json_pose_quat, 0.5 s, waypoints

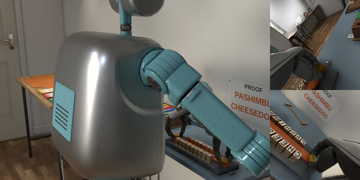R 397 -143 44, 2 0 -100, 100 -2 2, 22, tips 15 27 124, 24 65 125, 6 65 125. L 397 146 44, -3 0 -100, 91 -42 -3, 23, tips 14 -27 125, 24 -65 125, 6 -64 124. Base. Camera -433 -982 589, 47 85 -24, 87 -49 -3
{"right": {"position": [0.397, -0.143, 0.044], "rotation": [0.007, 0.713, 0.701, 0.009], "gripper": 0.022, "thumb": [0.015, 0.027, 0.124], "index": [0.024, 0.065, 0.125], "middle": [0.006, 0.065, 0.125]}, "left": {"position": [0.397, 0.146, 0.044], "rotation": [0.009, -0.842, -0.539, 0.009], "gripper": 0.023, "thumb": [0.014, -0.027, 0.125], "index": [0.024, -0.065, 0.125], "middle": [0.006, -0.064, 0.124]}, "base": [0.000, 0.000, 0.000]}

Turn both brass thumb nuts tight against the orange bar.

{"right": {"position": [0.398, -0.143, 0.045], "rotation": [0.012, 0.753, 0.658, 0.008], "gripper": 0.007, "thumb": [0.017, 0.038, 0.121], "index": [0.023, 0.060, 0.124], "middle": [0.006, 0.061, 0.124]}, "left": {"position": [0.397, 0.148, 0.045], "rotation": [0.013, -0.938, -0.347, 0.003], "gripper": 0.007, "thumb": [0.016, -0.040, 0.122], "index": [0.024, -0.061, 0.124], "middle": [0.006, -0.061, 0.124]}}
